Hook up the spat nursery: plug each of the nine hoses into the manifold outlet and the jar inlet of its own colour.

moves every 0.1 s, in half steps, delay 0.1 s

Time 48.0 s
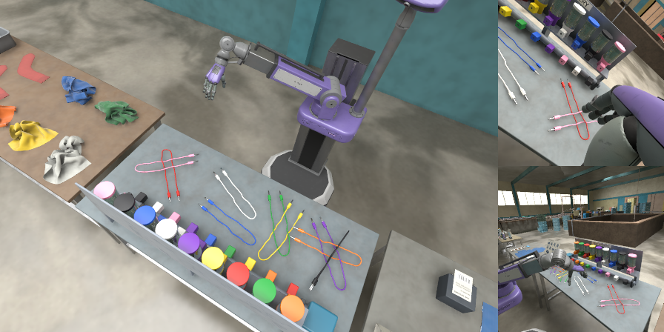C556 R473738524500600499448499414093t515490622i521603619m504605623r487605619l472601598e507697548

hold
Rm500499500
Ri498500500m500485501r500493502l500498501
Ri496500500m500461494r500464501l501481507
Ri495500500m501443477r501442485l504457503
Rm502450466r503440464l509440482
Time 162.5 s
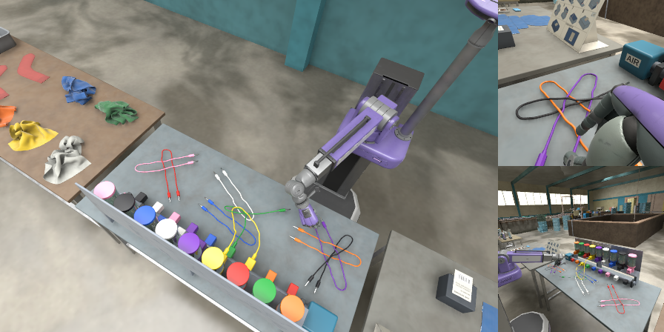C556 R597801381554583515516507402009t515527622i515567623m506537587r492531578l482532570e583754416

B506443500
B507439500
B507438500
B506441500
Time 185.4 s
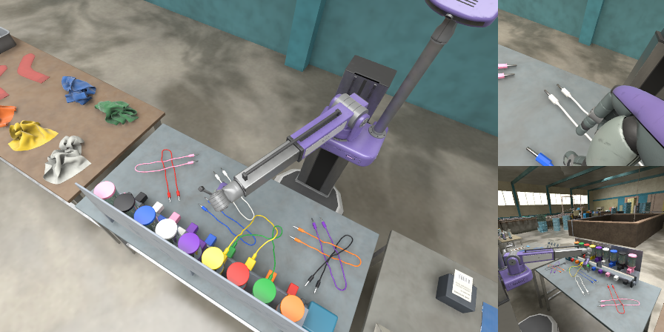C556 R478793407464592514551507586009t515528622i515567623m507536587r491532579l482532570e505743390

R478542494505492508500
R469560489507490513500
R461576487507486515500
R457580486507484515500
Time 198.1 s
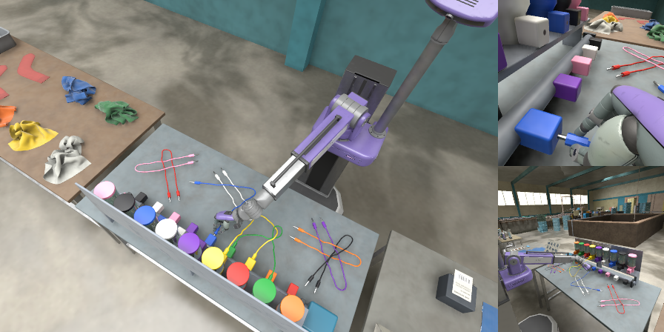C556 R481814369472585456416500554000t512539621i516562622m507533570r492529563l483531556e537766396

R503502514500498500500t502509496i500493498
R506502523500496500500t501508497i500495499m500501501l501500501
R510502527498494502500t499507497i500497499m500501503r500501500l501500503
R508502525496494502500t498507498i500498500m500501505r500500502l501500504
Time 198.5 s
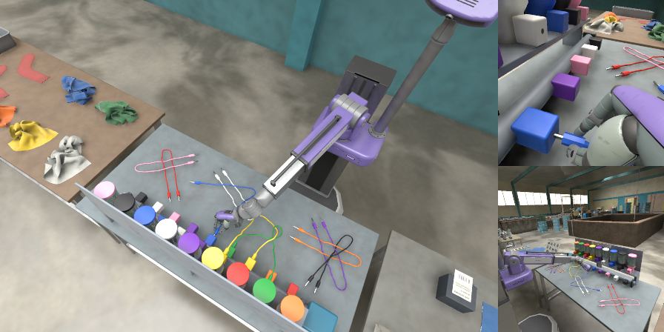C556 R482814371473585455415500552000t515537622i516562622m507532569r492529563l483531556e538766398

R506502521496496502500t499506498m500501505r500500503l501500505
R503500514i500499500m500501505r499500504l501500505
R501498506498500502500t502505499i500498500m500501505r499501503l500500505
Rm500501505r499501503l500501504
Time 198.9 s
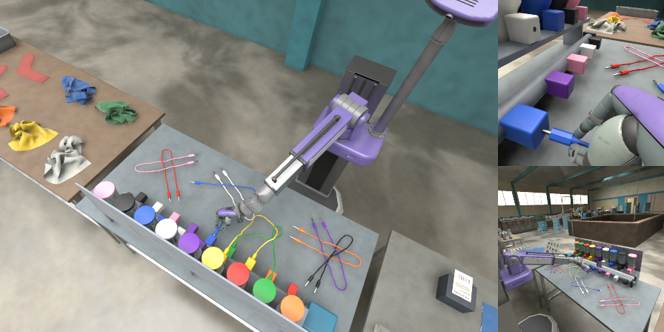C556 R483815374473584453413500550000t514539622i516561622m507533575r492529568l483531560e540767403

R500498502l500501504
Rm500500503r500500502
Rt501505499m500500503
Rl501500502
R500498500t502509497i501495499m500501503
R498500496t503519493i503486496m500500501r500500498l501500500
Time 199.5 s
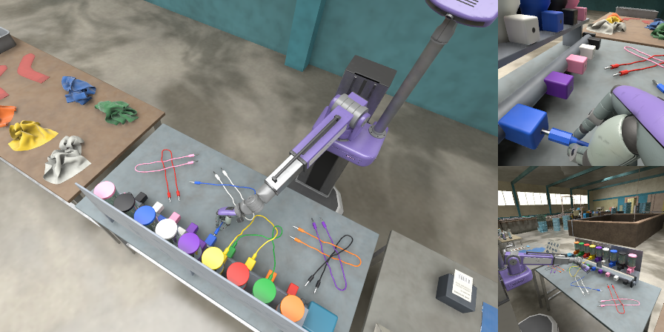C556 R483815374473584452413500550000t514539622i516559622m507534579r492530573l482531565e540767403

R499500490t504528486i504476490m500499498r500499496l501500498
R497500488t505532483i505472488m500499496l501500496
R497498484m500499496r500499496l501500496
R498498482500498500500m500499496r500499496l501500496
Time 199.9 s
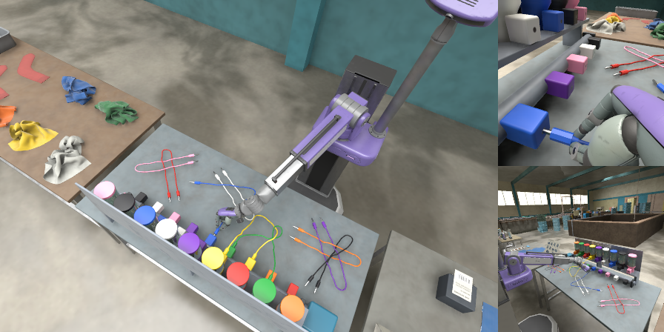C556 R483815374472584453414500550000t513541622i516558621m507534577r492529571l483531562e540767402

R498500478m500499496r500499496l501500497
R498502476m500499496r500500496l501500497
R498502474
R496502472m500499497r500500497
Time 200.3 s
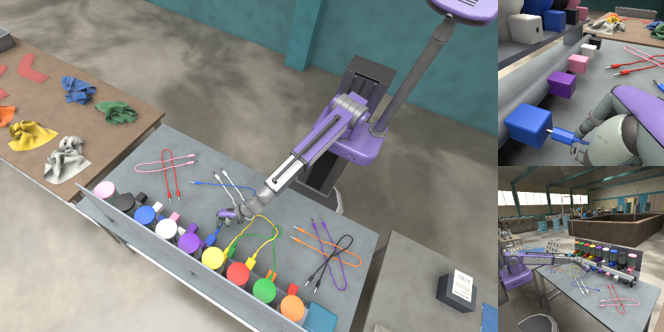C556 R483815373473584453414500551000t512542622i516558621m507534574r492529566l483531558e540767401

R494502471
R490504475
R492500479m500499497r500500498
R492498479
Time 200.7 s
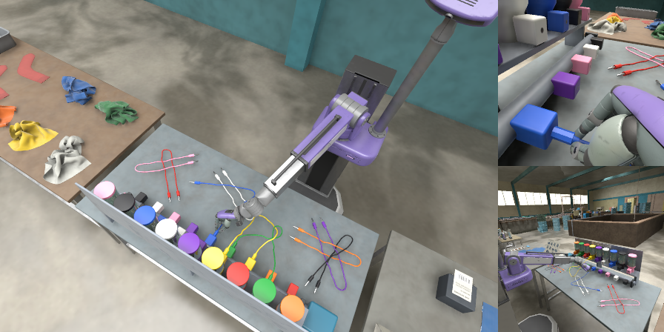C556 R482815371472584453414500551000t512542622i516558622m507534572r492528565l483531557e539767399

R492498477
R494498475
hold
R494500475
hold
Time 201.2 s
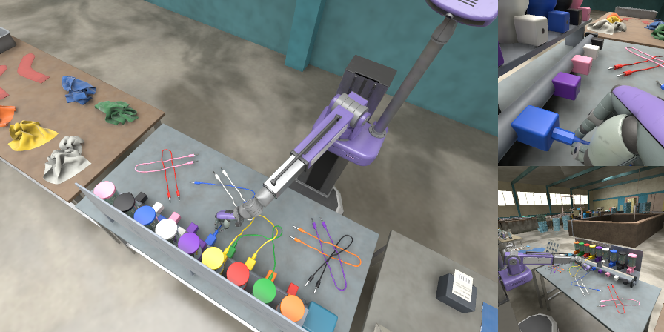C556 R482814370473584454414500551000t511542622i516559622m506533571r492528564l483531557e538767398

hold
R497500490500498500500t507529485i505472488l500500501
R497500486t506517492i503482494m500500503r499500502l500501504
R499498490498496502500t504497498i500499499m500501509r499502509l500500505
R502496498t504487500i499508501m500502513r499501507l499501509
R505488510t504485500i499508501m500501508
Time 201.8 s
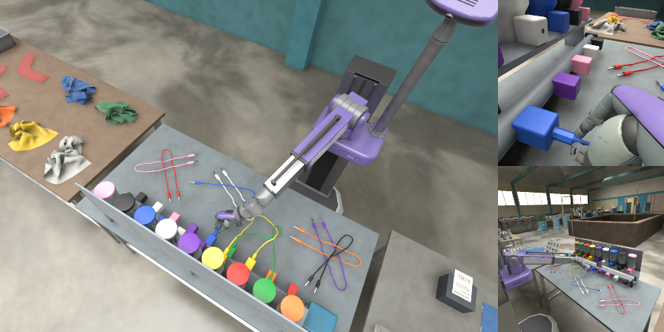C556 R482814370472584453414500551000t513540621i516560622m506534576r492529570l483531561e539767398

R508476523t501488501i499508501m500501503r500501503
R511456535500504500500t500495501i500504501m500501503r500501503l500501502
R510438545500512498500i500501500r500501503l500501502
R505424557500522498500t500501500i500499500m500501503r500501503l500501502
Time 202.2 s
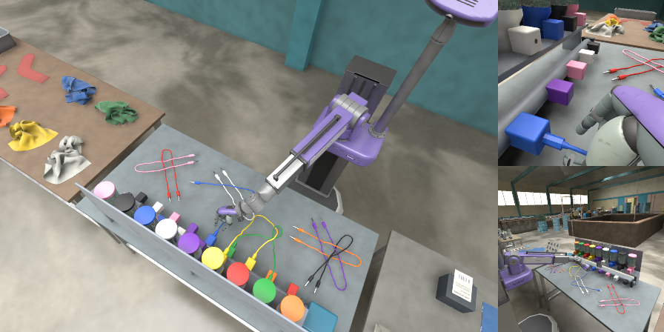C556 R484808375472584453414500551010t515527622i515569623m507535584r492530575l482532566e541763403

R497416566498534498500m500501502r500501503l501500504
R492422576498546500500i500499500
R487436583498556500500m500500501l500500501
R484466593496562500500l500500501
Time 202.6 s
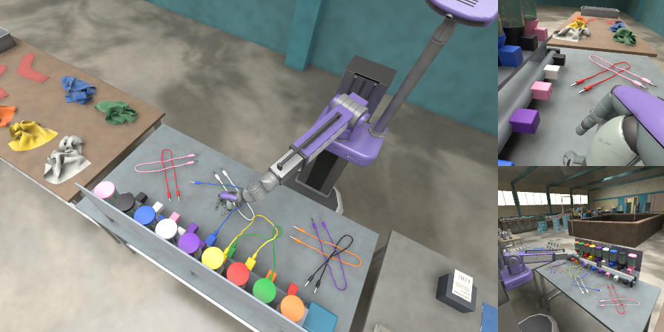C556 R483793389462584460430502571009t515528622i515567623m506536586r492531578l482532570e542750407

R482498599496566500500
R479530605496572500500
R479548605496574500500
R480554599498568500500
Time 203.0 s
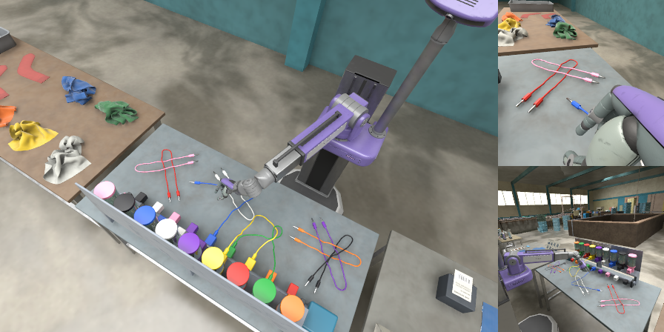C556 R479794409448583478468505595009t515528622i515567623m506536586r491532579l482532570e537748410

R483552589498560500500
R486540567498546500500
R492526544498530500500
R496512522500516500500
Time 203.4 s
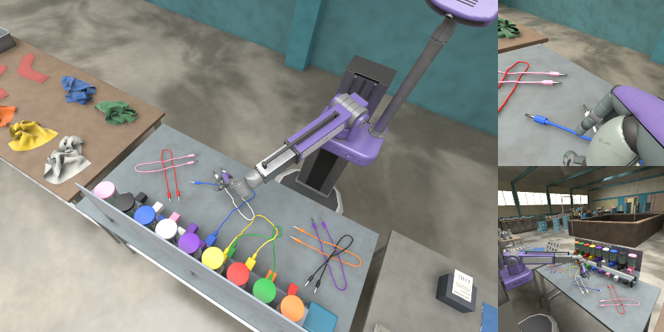C556 R476803425444583496504507600009t515528622i515567623m506536586r491532579l482532570e527756413

R499504508
hold
hold
B500499500
B499490500
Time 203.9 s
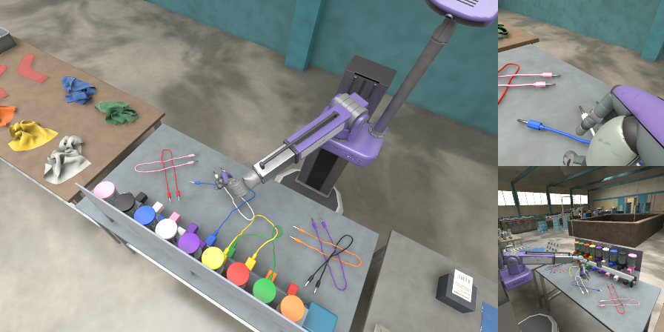C556 R476804427444583499509507599009t515528622i515567623m506536586r491532579l482532570e525757414

B497475500
B495462500
B494456500
B495460500
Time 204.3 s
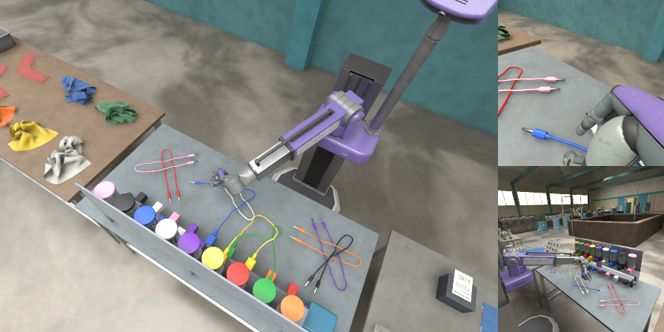C556 R468804433444583499509507599009t515528622i515567623m506536586r491532579l482532570e517757419

B497473500
hold
hold
hold
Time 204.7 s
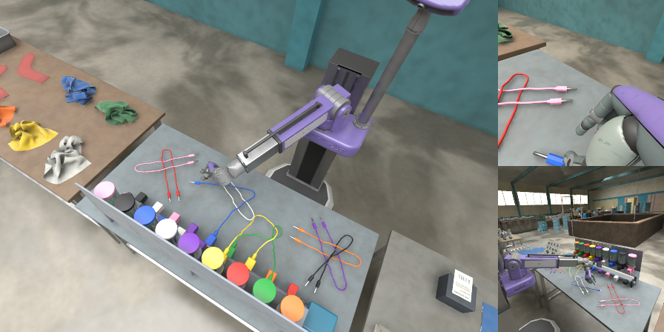C556 R458804441444583499509507599009t515528622i515567623m506536586r491532579l482532570e508757427

hold
hold
hold
hold
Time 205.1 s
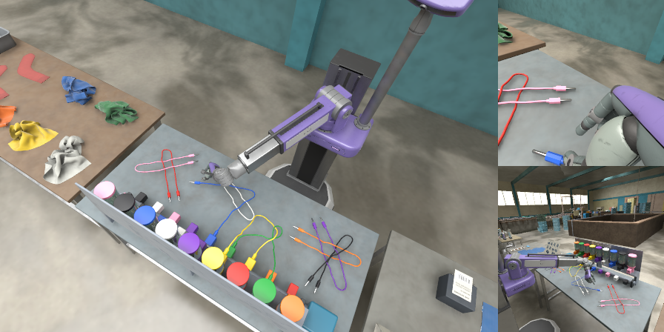C556 R459804440444583499509507599009t515528622i515567623m506536586r491532579l482532570e508757427

R496508502
R490520503500498500500
R478538504
R469552505500496500500
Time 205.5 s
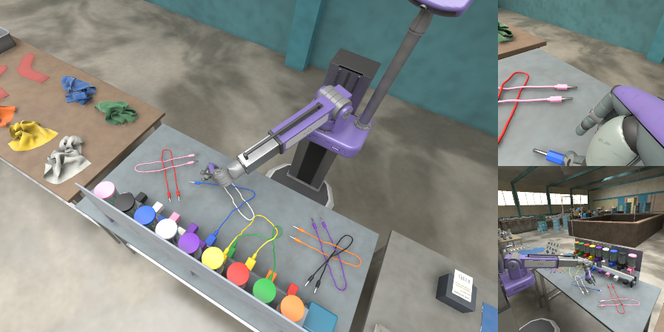C556 R458807440444583499508507599009t515528622i515567623m506536586r491532579l482532570e507759427

R465564505500496500500
R469564505500496500500
R478554504
R486542503
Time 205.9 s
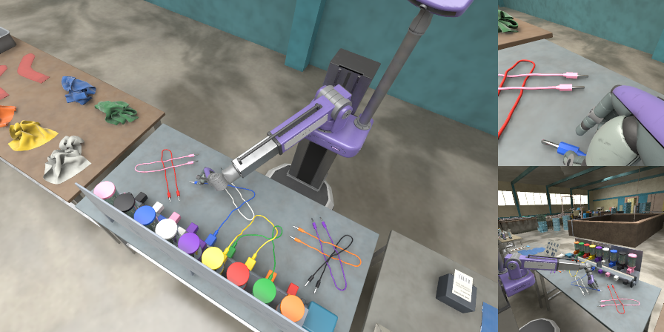C556 R451819441444583498506507600009t515528622i515567623m506536586r491532579l482532570e501769427

R492528501
R496516502
R500506502
hold
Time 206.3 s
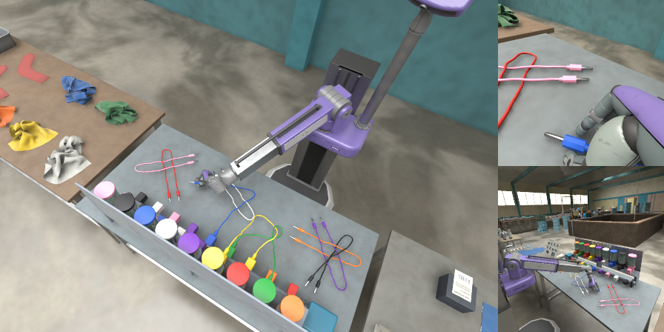C556 R449824441444583498506507600008t515528622i515567623m506536586r491532579l482532570e499775427

hold
Ri499501500
Ri499502500
Rt500503500i500496499
R500502500500500502500t499504500i500495499
Rt500504500i500497499
R500500500498500500500t500504500i500501500
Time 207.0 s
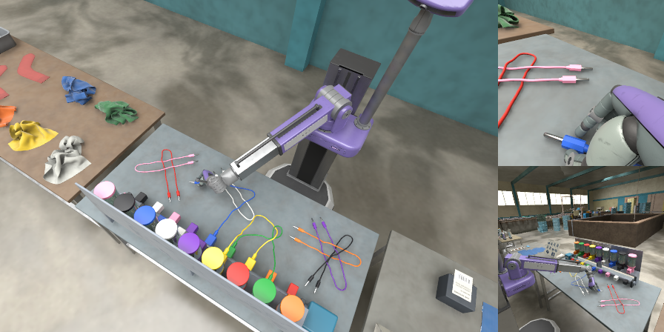C556 R449825442443582498506506600004t515531622i516563622m506536586r491532579l482532570e499775427

R500500500498500498500t500504500
Rt499504500i499503501
R500500502500500500500t499504500i499507501
Rt499504500
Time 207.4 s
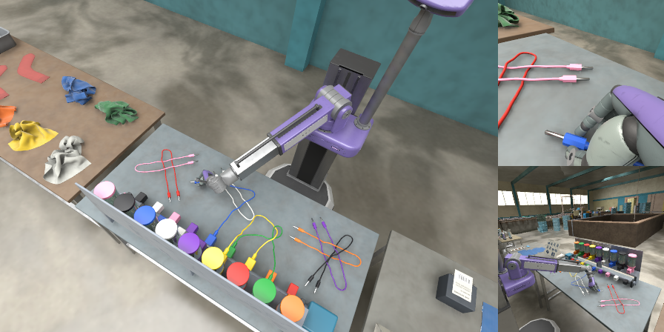C556 R449825441444582498505507600000t515535622i516564622m506536586r491532579l482532570e499775427

Rt500504500
Rt500504500
Rt500504500
R502502500500500502500t499505500
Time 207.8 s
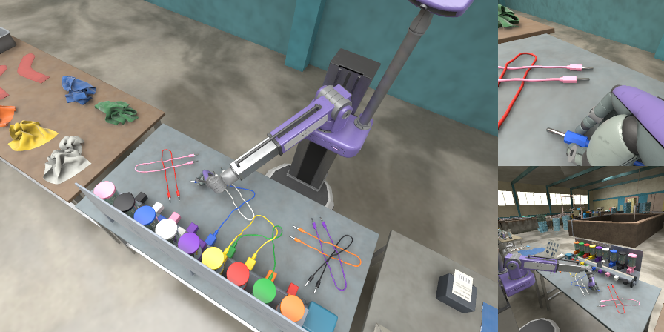C556 R449824441443582498505507600000t516538622i516567623m506536587r491532579l482532570e499775427

hold
R500502502t500504498i500495499r500500499
Rt501513494i502485497m500499497r500499496l501500498
Rt502521489i504476494m500498496l501499496
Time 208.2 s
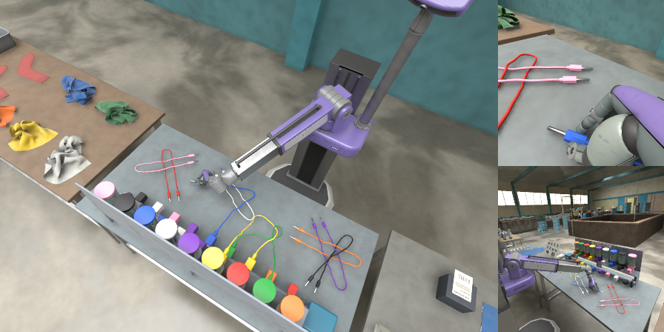C556 R449824442442582498505506600000t516540622i515567623m506537587r491532578l482532570e500775427

R500498500t502524488i504475493m500498496r500499496l502499496
Rm500498496r500499496l502499496
R500496500498500498500t501516493i501483496m500498496r500499496l502500496
Rt501510496i500490498m500498496r500499496l501499496
